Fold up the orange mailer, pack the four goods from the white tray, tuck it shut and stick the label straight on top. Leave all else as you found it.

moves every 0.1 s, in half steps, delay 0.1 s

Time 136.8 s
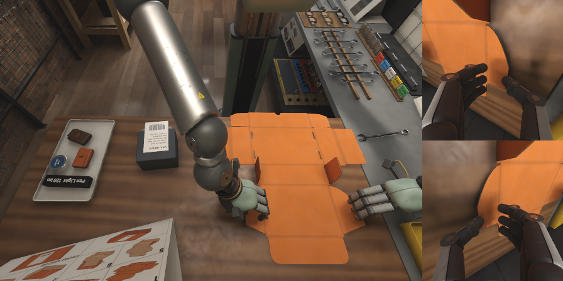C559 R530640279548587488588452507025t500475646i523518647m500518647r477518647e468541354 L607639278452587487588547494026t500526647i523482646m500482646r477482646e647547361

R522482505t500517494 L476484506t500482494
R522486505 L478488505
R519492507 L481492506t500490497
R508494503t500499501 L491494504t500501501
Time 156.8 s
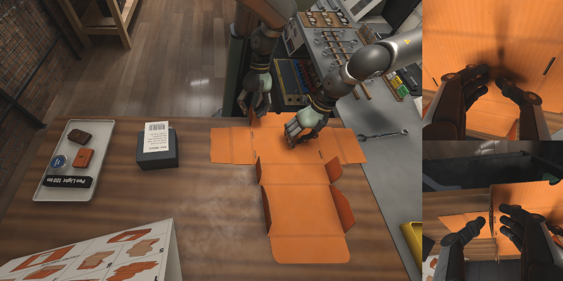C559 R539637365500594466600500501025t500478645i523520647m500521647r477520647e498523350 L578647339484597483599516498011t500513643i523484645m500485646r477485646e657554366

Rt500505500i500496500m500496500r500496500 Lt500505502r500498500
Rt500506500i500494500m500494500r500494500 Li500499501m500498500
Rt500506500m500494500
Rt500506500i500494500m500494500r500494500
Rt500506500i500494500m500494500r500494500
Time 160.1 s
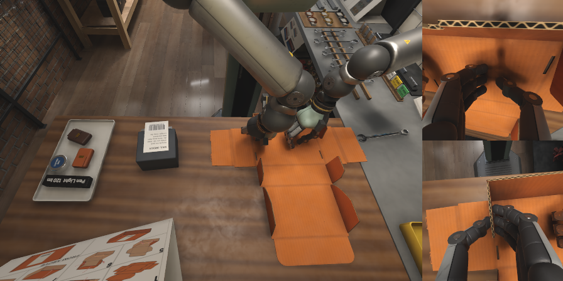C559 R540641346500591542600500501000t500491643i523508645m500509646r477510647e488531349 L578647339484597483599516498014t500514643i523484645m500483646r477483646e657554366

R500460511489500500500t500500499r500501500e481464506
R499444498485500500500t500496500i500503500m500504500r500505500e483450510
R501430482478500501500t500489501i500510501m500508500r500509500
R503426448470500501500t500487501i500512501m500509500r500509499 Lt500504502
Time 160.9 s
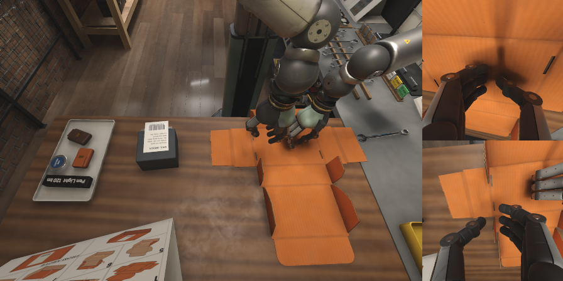C559 R540618326500600505600500501022t500479644i523520646m500519646r477520646e481513354 L578647339484597483599515498014t500514643i523484645m500483646r477483646e657554366

R507500374465500500500e536506492
R506522377472500502500
R506534381478500501500
R505538399484500498500 Lt500505502
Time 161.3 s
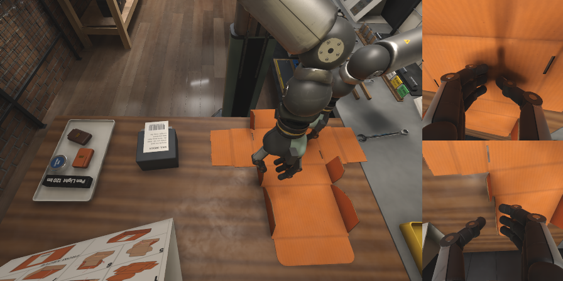C559 R542620298500598482600501501023t500479644i523520646m500520646r477520646e488513353 L578647339484597483599516498014t500514643i523484645m500483646r477483646e657554366

R504538417487500499500
R502540442491500500500
R502536466e523546492
R500524485497498499500e508536494
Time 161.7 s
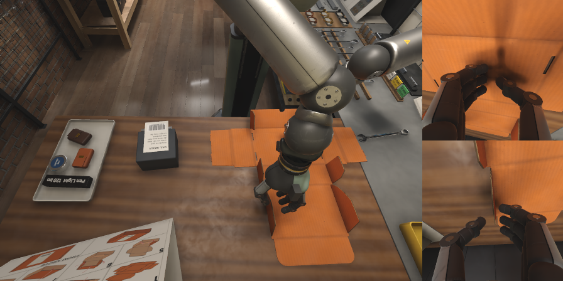C559 R543628282500597475600500500023t500479644i523520646m500520646r477520646e497523350 L578647339484597483599516498014t500514643i523484645m500483646r477483646e657554366

hold
R499500503498500501500
hold
R501502502
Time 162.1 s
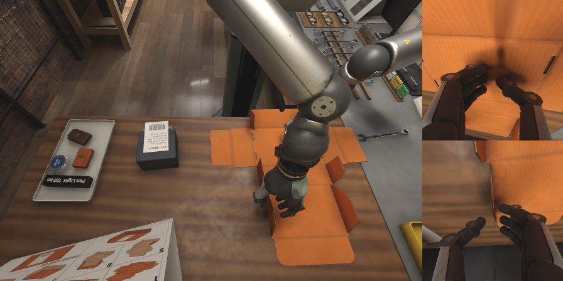C559 R543630280500597474600500501023t500479644i523520646m500520646r477520646e497527349 L578647339484597483599515498014t500515643i523484645m500483646r477483646e657554366

R503514497
R505526491500498500500
R506530489
R505528491
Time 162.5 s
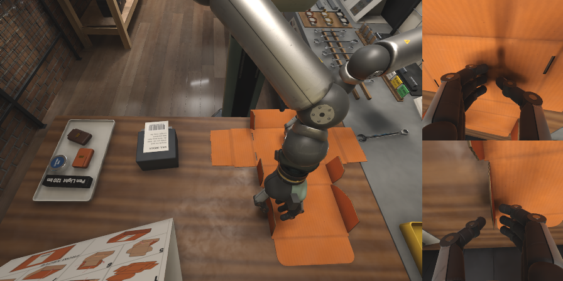C559 R544634279500597474600500502023t500479644i523520646m500520646r477520646e499530349 L578647339484597483599516498014t500514643i523484645m500483646r477483646e657554366

R504522494500498500500
R502514495
R501508497
hold
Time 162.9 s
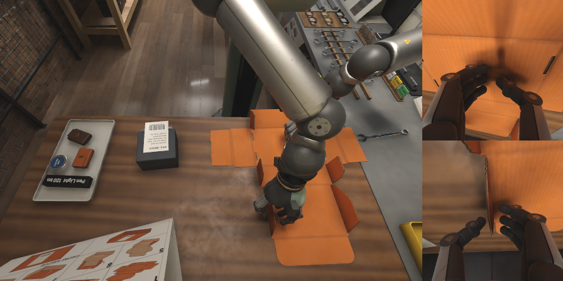C559 R544639277500597474600500503023t500479644i523520646m500520646r477520646e503534349 L578647339484597483599516498014t500514643i523484645m500483646r477483646e657554366

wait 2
R499498503t500502500i500498500m500497500r500497500
Rt500504500i500496500m500496500r500496500
Rm500496500r500496500
Rt500504500i500496500m500496500r500496500
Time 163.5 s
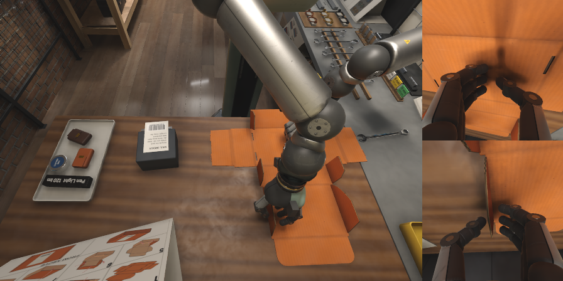C559 R544639277500597474600500503022t500479644i523519646m500519646r477519646e503535349 L578647339484597483599516498014t500514643i523484645m500483646r477483646e657554366

Rt500504500i500496500m500496500r500496500
Ri500496500m500496500r500496500
Rt500504500i500496500m500496500r500496500
Ri500496500m500496500r500496500
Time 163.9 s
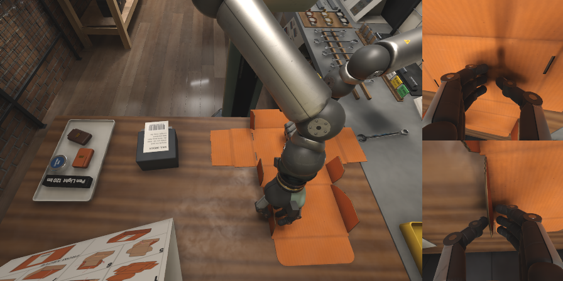C559 R544639277500597474600500503011t500484644i523513646m500513646r477514646e503535349 L578647339484597483599516498014t500514643i523484645m500483646r477483646e657554366

Rt500504500i500496500m500496500r500496500
Ri500496500m500495500r500495500
Rt500504500i500496500m500495500r500495500
Rt500504500i500496500m500495500r500495500
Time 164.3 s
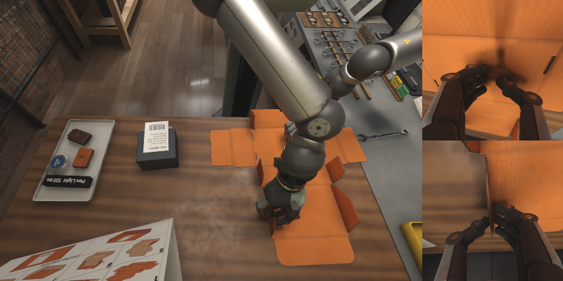C559 R544639277500597474600500503003t500488644i523509646m500509646r477509646e503535349 L578647339484597483599516498014t500514643i523484645m500483646r477483646e657554366

Rt500502499i500499499m500499499r500499499
Rt500510496i500496498m500496498r500496498
Rt500517491i500493496m500492496r500492496
Rt500519490i500491496m500490495r500490495
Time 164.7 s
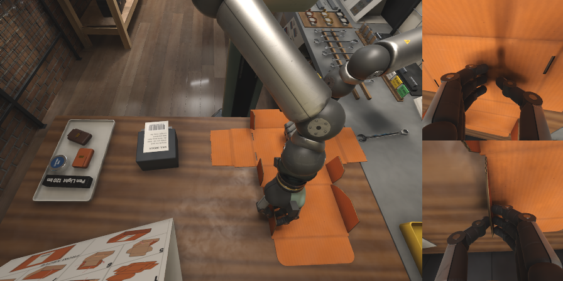C559 R544639277500597474600500503000t500490644i523507646m500507646r477507646e503535349 L578647339484597483599516498014t500514643i523484645m500483646r477483646e657554366

R499484507496500500500t500518490i500490496m500489495r500489495
R498460516491500500500
R497442528487500499500
R498430538484500498500e451442509
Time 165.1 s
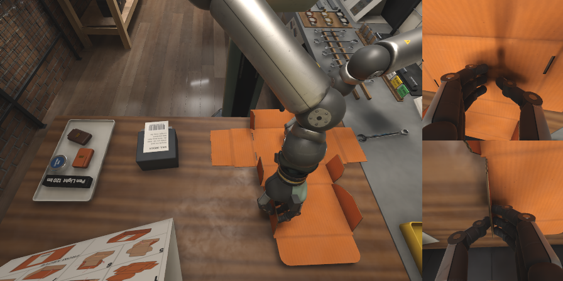C559 R544635278500596471600500503000t500491644i523506646m500506646r477506646e499531349 L578647339484597483599516498014t500514643i523484645m500483646r477483646e657554366

R498428549482500499500e454436514
R498426560480500500500
R499432571482502499500
R498440578482502499500 Lt500505502
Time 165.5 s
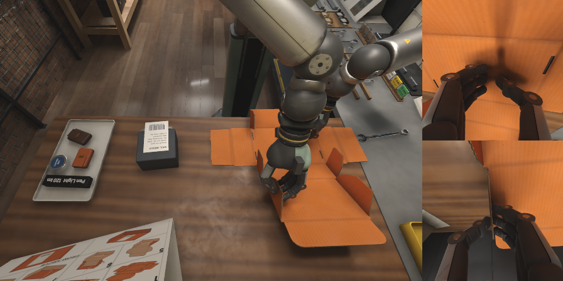C559 R544618290501589455600500503000t500491644i523506646m500506646r477506645e488517352 L578646339484597483599515498014t500514642i523483645m500483646r477483646e657554366

R498452584480500500500
R498462589480500500500e491464515 Lt500504502
R499472595480500500500r500492497e507468510
R498482593482500499500e524478505
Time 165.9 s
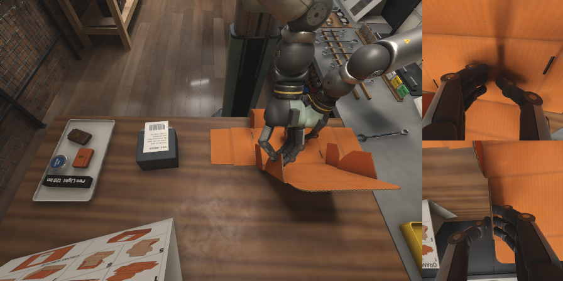C559 R543609308502581441600500503000t500491644i523507646m500506646r477505645e482508356 L578647339484597483599515498014t500514642i523484645m500483646r477483646e657554366

R499494590485500500500e546484499
R500504583485502500500e571486497
R501510574487500501500i500489494e598482504
R501516570492500501500e607480509
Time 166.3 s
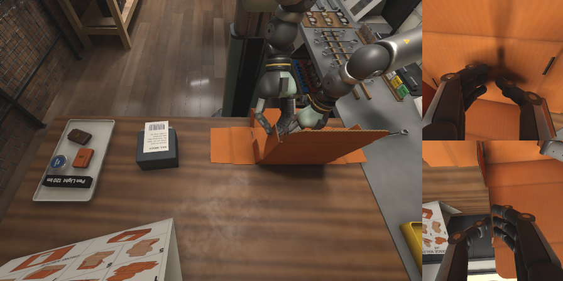C559 R543608324502574432600499503000t500491644i523507647m500505646r477504645e491504356 L578647339484597483599515498014t500514642i523484645m500483646r477483646e656554366

R500520559e599484515
R497520543i500492497m500489495r500494498e575494515 Lt500505502
R496516526e541504508
hold
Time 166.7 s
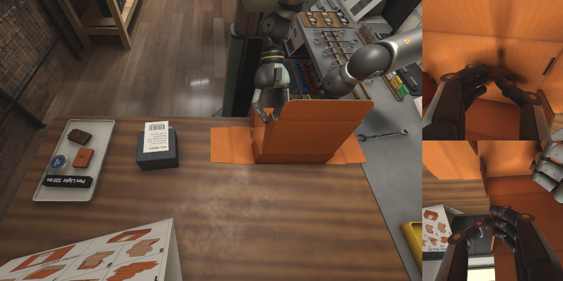C559 R543611337502570429600500503000t500491643i523504645m500506646r477504645e511500359 L578647339484597483599516498014t500514642i523483645m500483646r477483646e656554366

R497504503
hold
hold
hold
R500494485t500509496i500496498m500494497r500496498
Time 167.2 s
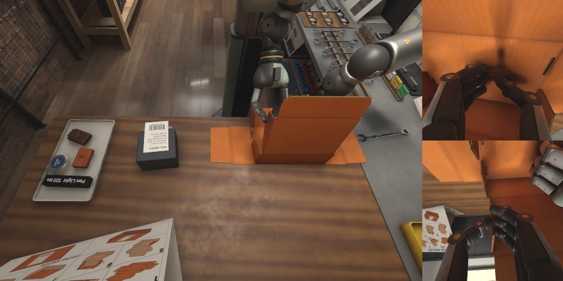C559 R543612337502571429600500503000t500491643i523504645m500506646r477504646e513500359 L578647339484597483599516498014t500514642i523484645m500483646r477483646e657554366

R500486465504500500500t500501500i500500499m500499500r500499500
R500480447507500501500t500499500i500501500m500501500r500501500
R500480436509500500500
R501484419513500501500t500499499i500502500m500501499r500501499e413498502
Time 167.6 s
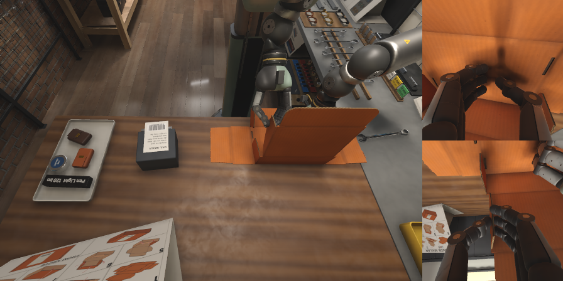C559 R543609331502572431600500503000t500490644i523505645m500508647r477505646e503498359 L578647339484597483599516498014t500514642i523484645m500483646r477483646e657554367

R501488410517500499500i500502500r500501499e427504502
R502488418517500499500t500495500i500506501m500505500r500506500e440514498
R500482436518500501500t500489500i500511501m500510500r500513500e445526494
R489466472519498498500t500487501i500514501m500513500r500515501
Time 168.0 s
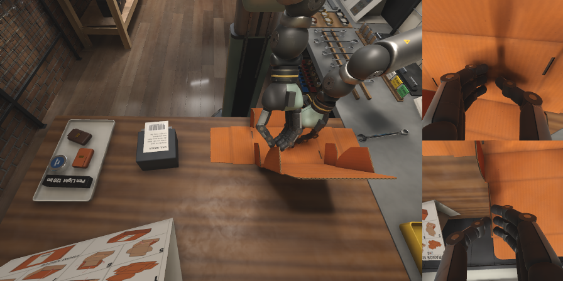C559 R543607315501579439600500502002t500489644i523506645m500509646r477507645e487499359 L578647339484597483599516498014t500514642i523484645m500483646r477483646e657554367

R471454504521496493500t500489501i500512501m500511500
R434464530526492484500t500494501
R402488544529490476500i500504500
R390514552528488474500
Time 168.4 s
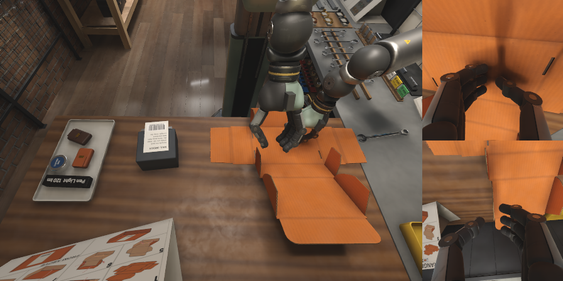C559 R537600312508589454600494505028t500476645i523521647m500522646r477522646e468499364 L578647339484597483599516498014t500514642i523483645m500483646r477483646e656554366

R395536558528488474500
R413558561526490475500e375592574
R429572563523494479500e401604567 Lt500504502
R439586560520496480500
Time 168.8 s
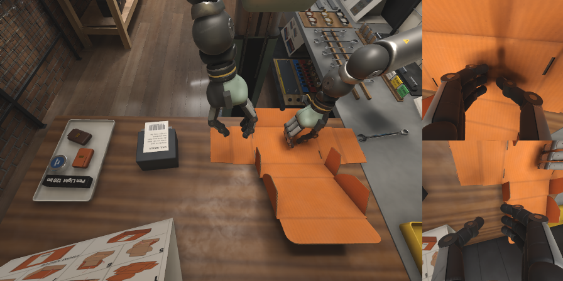C559 R515607324529592474596473510030t500475645i523523646m500523646r477522646e436514380 L577647339485597483599515498014t500515642i523484645m500483646r477483646e657554367

R448592554518496481500e446582555
R461596540512496479500
R475596522506496480500
R489586509502496486500e495550504
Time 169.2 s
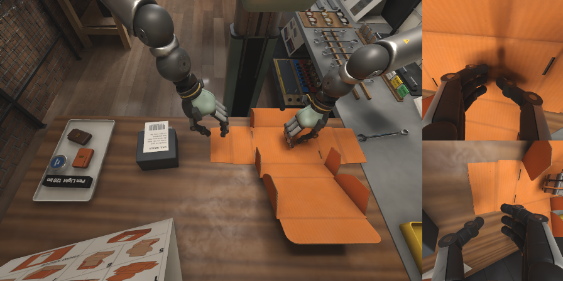C559 R504626336544589487590457509030t500475645i523523646m500523646r477522646e422532393 L578647339485597483599515498014t500515643i523484645m500483646r477483646e657554366

R499568503501498493500e504540489
R504548500
R506536499
R507522501
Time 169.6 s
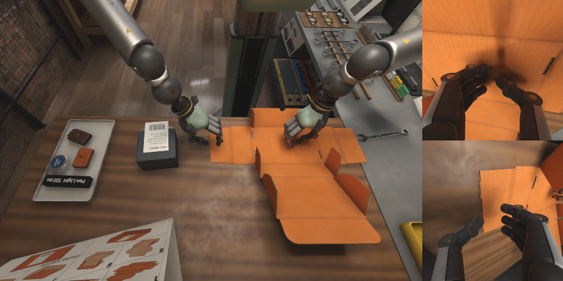C559 R502642337550586490586451510030t500475645i523523646m500523646r477522646e422541392 L578647339485597483599515498014t500514643i523484645m500483646r477483646e657554366

R510510502
R517502503
R523502503
R525500502
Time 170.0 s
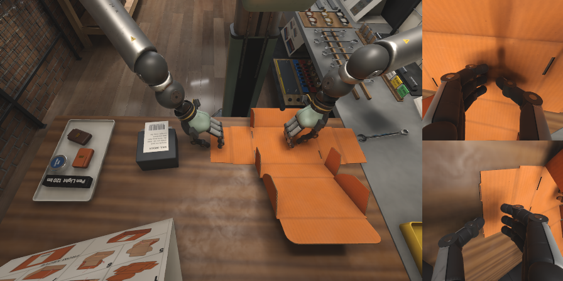C559 R504645337550586489587451510029t500477644i523523646m500523646r477522646e424542391 L578647339485597483599515498014t500514643i523484645m500483646r477483646e656554366

R523500503t500498501
hold
hold
hold
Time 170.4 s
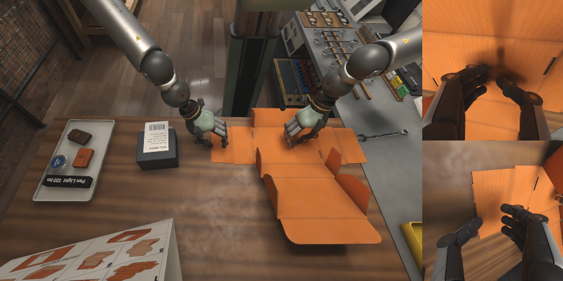C559 R507644337549586489587452509032t500473645i523523646m500523646r477522646e425542389 L578647339485597483599515498015t500515643i523484645m500483646r477483646e656554366

R511496510501502497500t500502501
R510490517500504496500t500503501
R509484516
R510480508500502500500t500507499
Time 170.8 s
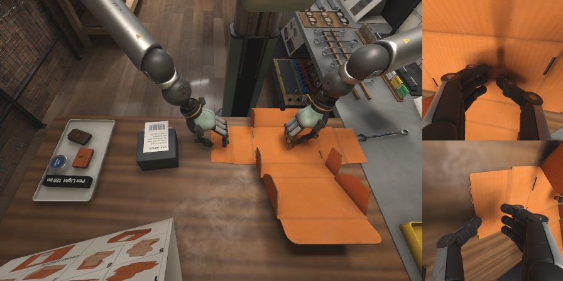C559 R507644338549586488587451508035t500470646i523523646m500523646r477522646e424542390 L578647339485597483599515498015t500515643i523484645m500483646r477483646e656554366

R515476504501502508500t500508498
R519476503500502515500t500509498
R523478503500502520500t500510497
R527478501500502520500t500511497e532476455
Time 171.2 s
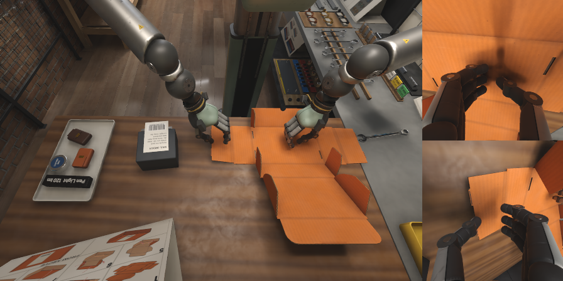C559 R508640339545588487589455506035t500470646i523523646m500523646r477522646e424540389 L578647339485597483599515498015t500515643i523484645m500483646r477483646e657554366

R528480503500502520500t500512497e539472450
R527482501501504522500t500513497
R529482502501504522500t500513497
R529482502500502520500
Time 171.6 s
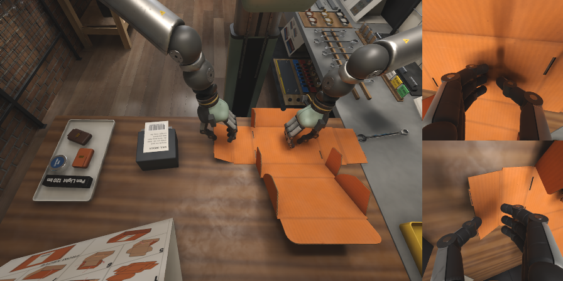C559 R511636339528595486596472504034t500471646i523523646m500523646r477522646e432534379 L578647339485597483599515498015t500515643i523485645m500483646r477483646e657554366

R531486501500502520500t500514496
R531490501501504522500
R531492501500504520500t500513496
R525494502498502516500
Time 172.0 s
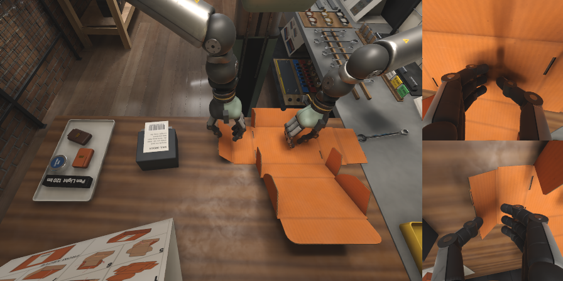C559 R516633338511598486599489502031t500474645i523523646m500523646r477522646e445529367 L578647339485597483599515498015t500515643i523485645m500483646r477483646e656554366

R495500502499500498500
R464504503501498478500
R449508503501496464500
R449510503499494459500t500496502
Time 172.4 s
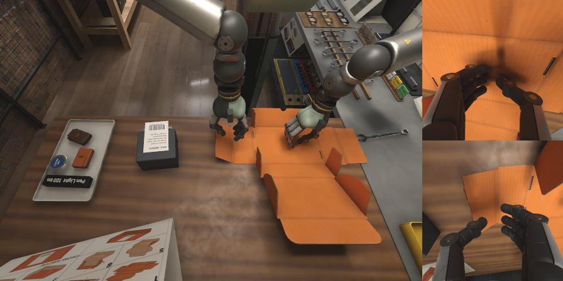C559 R515632339511598486599489502022t500483642i523523646m500523646r477522646e443530369 L578647339484597483599516498014t500514643i523484645m500483646r477483646e656554366

R453520504500494456500t500491503
R461530502501494458500e436536586
R468540501499494459500e459532569
R476542500498494461500
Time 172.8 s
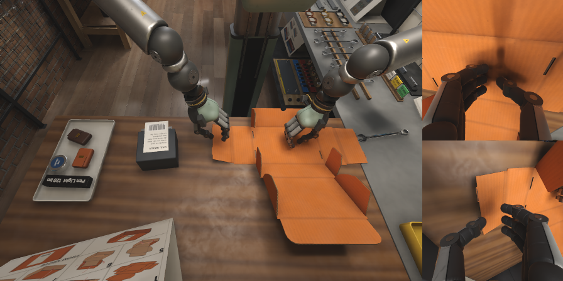C559 R505637339541590488591459506027t500479644i523523646m500523646r477522646e424538390 L578647339485597483599515498015t500515643i523484645m500483646r477483646e657554366

R485528500500496476500
Rt500499500
hold
hold
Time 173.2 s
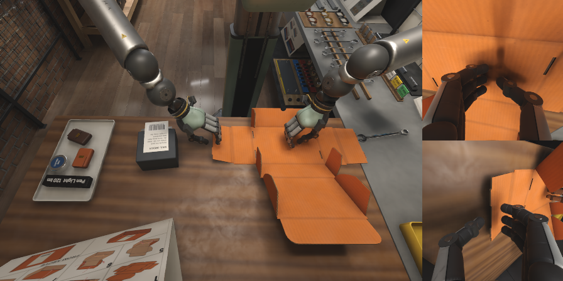C559 R502642339558581489582443509029t500476645i523523646m500523646r477522646e420542397 L578647339485597483599515498015t500515643i523485645m500483646r477483646e656554366

hold
hold
R503500501
hold
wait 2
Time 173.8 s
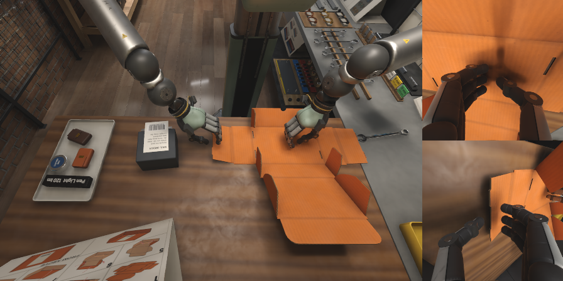C559 R502642339558581489582443509030t500476645i523523646m500523646r477522646e420542397 L578647339485597483599515498015t500515643i523484645m500483646r477483646e656554366

R512506501498500496500
R520510500499500492500
R524508500500500491500
R524502500500498491500
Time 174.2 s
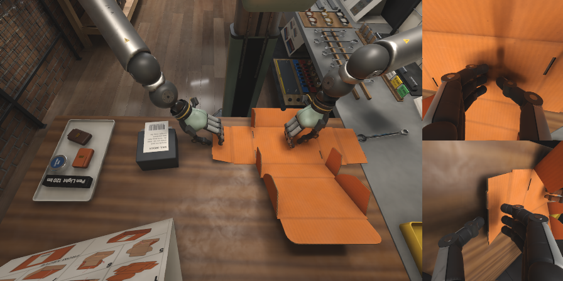C559 R505644339561579489580440509030t500476645i523523646m500523646r477522646e421543396 L578647339485597483599515498015t500515643i523484645m500483646r477483646e656554366

R520496500501498487500
R513490501500498485500
R506486499499498487500
R502484499
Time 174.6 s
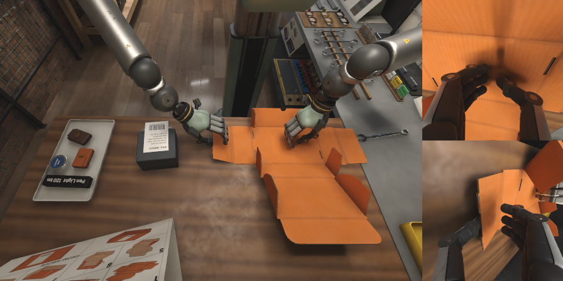C559 R508643338568573490573433510030t500476645i523523646m500523646r477523646e421545395 L578647339485597483599515498015t500515643i523484645m500483646r477483646e656554366

R500490500501500497500
hold
hold
Rt500501500i500499500m500499500r500499500
Rt500505500i500496500m500496500r500496500
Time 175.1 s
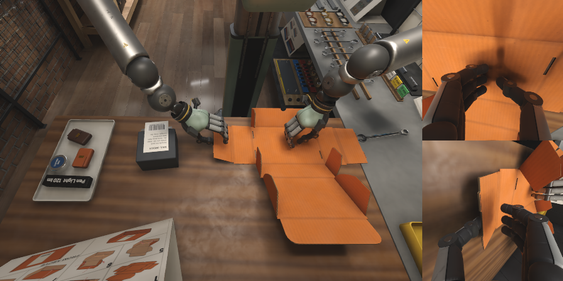C559 R508641338569571490572431510030t500476645i523523646m500523646r477523646e421545396 L578647339485597483599515498015t500515643i523484645m500483646r477483646e656554366

hold
Rt500505500i500496500m500496500r500496500
Rt500499500i500496500m500496500r500495500
Ri500496500m500496500
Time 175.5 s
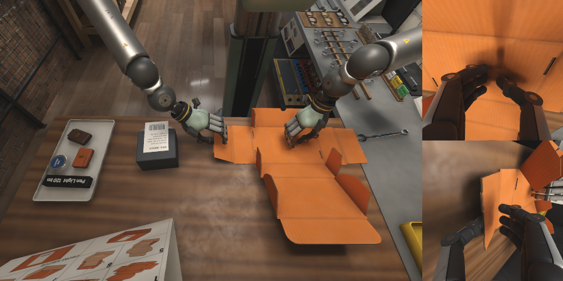C559 R508641338569571490572431510022t500480645i523519646m500519646r477518646e421545396 L578647339485597483599515498015t500515643i523484645m500483646r477483646e656554366

Ri500496500m500496500r500495500
Ri500495500m500496500r500495500
Ri500495500m500496500r500495500
Ri500495500m500496500r500495500
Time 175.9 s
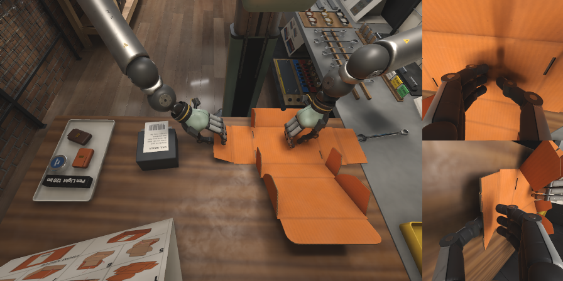C559 R508641338569571490572431510019t500477645i523514646m500514646r477513646e421545396 L578647339485597483599515498015t500515643i523484645m500483646r477483646e656554366

Ri500495500m500495500r500495500
Ri500495500m500495500r500495500
Ri500495500m500495500r500495500
Ri500495500m500495500
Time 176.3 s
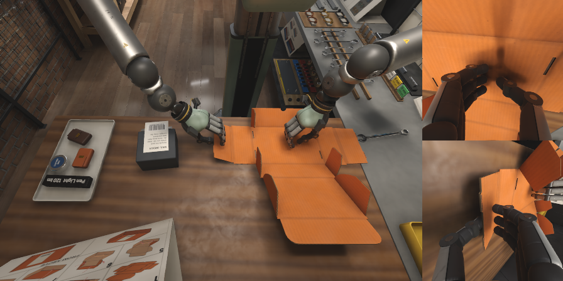C559 R508641338569571490572431510014t500477645i523508647m500509647r477507647e421545396 L578647339485597483599515498015t500515643i523484645m500483646r477483646e656554366

Rt500501500i500499500m500500499r500499500
Rt500507498i500498499m500498499r500498499
Rt500514495i500495497m500495497r500494497
Rt500520492i500491495m500491496r500490495
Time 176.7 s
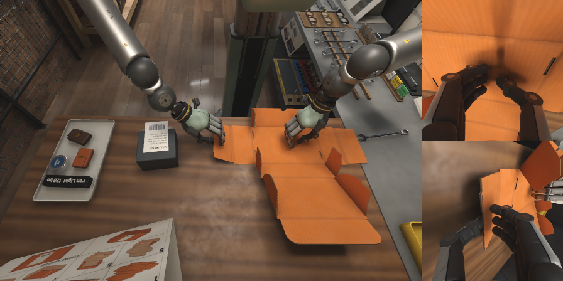C559 R508641338569571490572431510011t500478645i523505646m500507646r477505646e421545396 L578647339485597483599515498015t500515643i523484645m500483646r477483646e656554366

Rt500518493i500491496m500492497
Ri500488495m500493498
R503496501i500487495r500494498
R507484501499500507500i500486494m500493497
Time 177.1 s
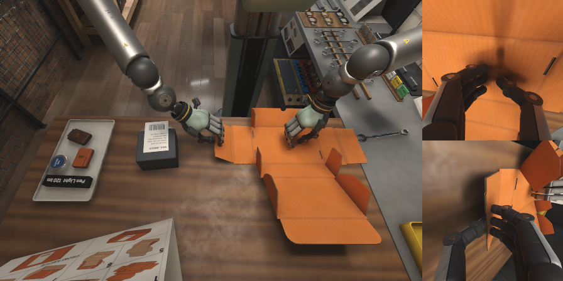C559 R508641338570571490572431509000t500485643i523505646m500502645r477500644e421545396 L578647339485597483599515498015t500515643i523484645m500483646r477483646e656554366

R514468502498502514500m500493497
R524458500499504522500t500515493m500493497r500494497
R531452501500504529500
R540448502500504533500e530460449
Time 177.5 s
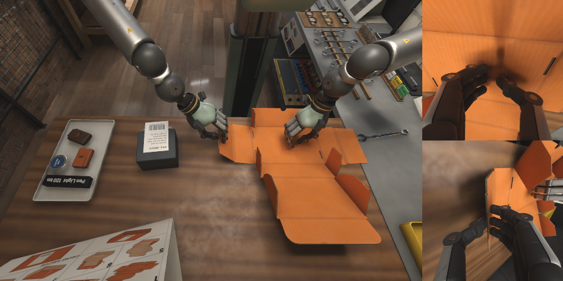C559 R512635338560579489580440508000t500485643i523503646m500501645r477499645e421542395 L578647339485597483599515498015t500515643i523484645m500483646r477483646e656554366

R549446502501504537500e548452426
R557450501500504539500i500489495m500493497r500492497e572444406
R562456501500504539500e594438396
R566464501500506539500t500515494m500492496r500491495e615440395
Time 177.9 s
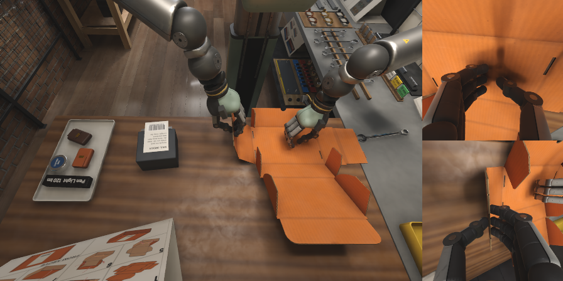C559 R520625338540591487592461506000t500486643i523502646m500501645r477500645e431532381 L578647339485597483599515498015t500515643i523484645m500483646r477483646e656554366

R571472503499506538500e637444401
R571480503499506538500e652450414
R567488503500506535500t500514494i500492496r500489494e651460432
R561496503501504530500e638474451
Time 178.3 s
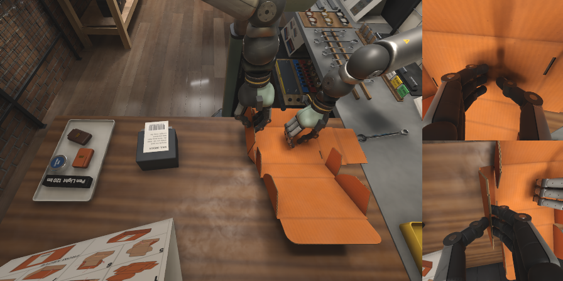C559 R535619338508599485600492501000t500486643i523501645m500501645r477501646e458520360 L578647339485597483599515498015t500515643i523484645m500483646r477483646e656554366

R552502503502504523500e623474471
R532504503500502515500r500487493e584476486
R512504503501502506500e540484497
R503502503
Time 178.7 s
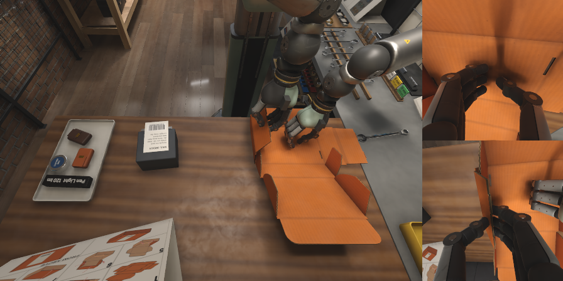C559 R544619338492599485600508500000t500486643i523500645m500502645r477502646e484514353 L578647339484597483599515498014t500515643i523484645m500483646r477483646e656554366

Rt500513495i500494497m500491495r500486492
hold
hold
R468500501502498484500t500507498i500497499m500495498r500492497
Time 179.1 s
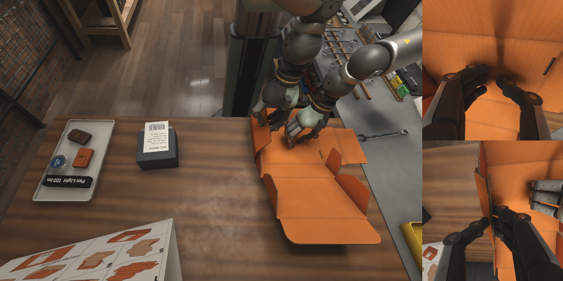C559 R544619338492599485600508499000t500486643i523500645m500501645r477502646e486512354 L578647339485597483599515498015t500515643i523484645m500483646r477483646e656554366

R433498502501496469500t500501500i500499500m500499500r500499500
R411504503500496461500t500499500i500500499m500501500r500501500
R407514503500494461500i500500499e318550582
R418524502501494458500t500499499i500500499m500501499r500501499e337560600
